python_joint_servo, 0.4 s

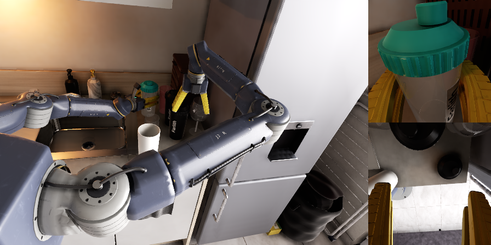R joints 105 63 -94 96 -124 121 -9, 566 -459 233, 0 0 -100, 0 -100 0, 105. L joints 78 -15 -112 37 -14 -26 -50, 863 -275 109, 83 -54 -15, -54 -84 0, 80. Camera -223 -329 754, 80 -11 -59, -5 -99 13
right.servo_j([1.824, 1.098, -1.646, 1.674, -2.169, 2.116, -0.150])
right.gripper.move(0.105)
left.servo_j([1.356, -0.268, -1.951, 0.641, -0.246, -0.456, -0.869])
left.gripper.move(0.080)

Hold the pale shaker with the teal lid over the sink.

right.servo_j([1.736, 1.098, -1.523, 1.673, -2.249, 2.193, 0.674])
left.servo_j([1.398, -0.251, -1.960, 0.698, -0.158, -0.480, -0.914])
left.gripper.move(0.070)
